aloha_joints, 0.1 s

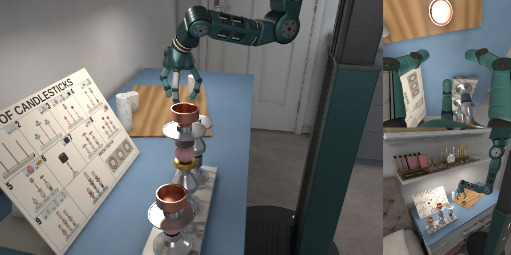R joints -34 -3 106 -33 -81 -123, 376 131 921, -1 1 -100, -91 41 1, 69, tips 0 -43 152, 37 21 152, -37 21 152. Torso joints 835. Base. Camera 112 1040 1285, 21 -87 -45, -97 -24 1
[-0.597, -0.049, 1.849, -0.579, -1.420, -2.140, 0.46, 0.000, -0.043, 0.152, 0.037, 0.021, 0.152, -0.037, 0.021, 0.152, 0.835, 0.000, 0.000, 0.000]

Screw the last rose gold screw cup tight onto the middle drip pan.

[-0.460, -0.070, 1.749, -0.571, -1.273, -2.147, 0.47, 0.000, -0.043, 0.152, 0.038, 0.021, 0.152, -0.037, 0.021, 0.152, 0.835, 0.000, 0.000, 0.000]
